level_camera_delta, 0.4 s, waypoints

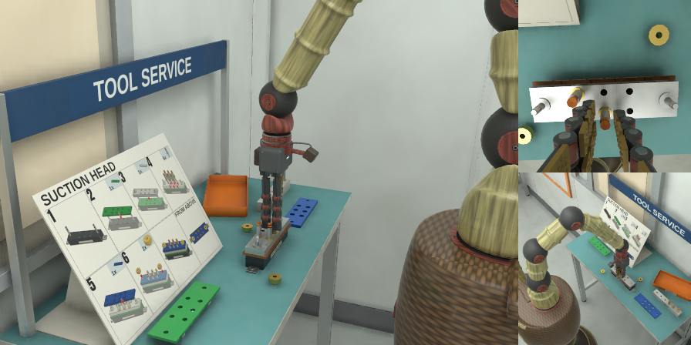R 48 520 1143, 0 100 0, 34 0 94, 21. Base. Camera 605, 1 34 94, 100 -3 0

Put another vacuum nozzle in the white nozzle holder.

R500499501500500500479 B500500500
